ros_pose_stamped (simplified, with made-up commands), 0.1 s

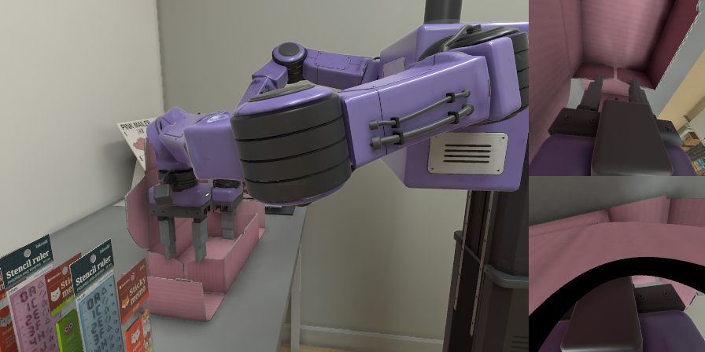R 473 -79 15, 0 0 -100, -9 -100 0, 6. L 493 166 78, -2 0 -100, -100 9 2, 48. Base. Camera 267 735 358, 14 -96 -23, -99 -14 -1
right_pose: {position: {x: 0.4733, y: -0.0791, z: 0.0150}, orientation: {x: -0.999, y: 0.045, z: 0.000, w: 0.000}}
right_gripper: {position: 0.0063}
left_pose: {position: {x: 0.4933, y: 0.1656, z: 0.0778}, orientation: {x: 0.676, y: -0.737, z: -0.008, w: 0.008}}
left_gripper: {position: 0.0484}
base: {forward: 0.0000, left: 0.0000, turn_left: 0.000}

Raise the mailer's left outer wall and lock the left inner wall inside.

right_pose: {position: {x: 0.4741, y: -0.0781, z: 0.0079}, orientation: {x: -0.999, y: 0.044, z: 0.002, w: 0.001}}
right_gripper: {position: 0.0001}
left_pose: {position: {x: 0.4926, y: 0.1667, z: 0.0658}, orientation: {x: 0.676, y: -0.737, z: -0.013, w: 0.012}}
left_gripper: {position: 0.0497}
